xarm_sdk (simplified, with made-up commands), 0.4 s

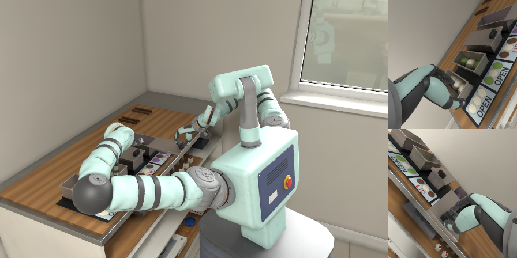R 470 -111 109, 16 8 -98, 90 39 18, 9, tips 13 29 104, 17 50 105, 4 50 104. L 461 271 185, 0 0 -100, -100 0 0, 26, tips 13 -13 105, 12 -65 105, 6 -37 62. Base. Camera -380 798 849, 57 -67 -47, -76 -65 -1
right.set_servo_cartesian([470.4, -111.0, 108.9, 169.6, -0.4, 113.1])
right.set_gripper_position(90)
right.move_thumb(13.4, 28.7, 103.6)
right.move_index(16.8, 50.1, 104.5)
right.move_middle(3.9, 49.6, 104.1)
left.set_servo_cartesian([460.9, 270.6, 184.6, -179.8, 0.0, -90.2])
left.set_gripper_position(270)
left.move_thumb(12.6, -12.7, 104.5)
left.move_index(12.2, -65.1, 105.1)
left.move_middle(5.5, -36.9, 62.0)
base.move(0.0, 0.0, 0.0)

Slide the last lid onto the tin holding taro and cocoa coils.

right.set_servo_cartesian([472.1, -110.7, 108.6, 169.6, -0.4, 112.1])
right.set_gripper_position(0)
right.move_thumb(16.8, 49.8, 94.5)
right.move_index(16.6, 34.3, 97.6)
right.move_middle(4.3, 43.0, 101.5)
left.set_servo_cartesian([461.0, 270.8, 184.6, -179.9, 0.0, -90.2])
left.set_gripper_position(267)
left.move_thumb(12.5, -12.4, 104.5)
left.move_index(12.4, -64.3, 105.1)
left.move_middle(5.6, -36.9, 62.2)
base.move(-0.1, 0.1, 0.0)
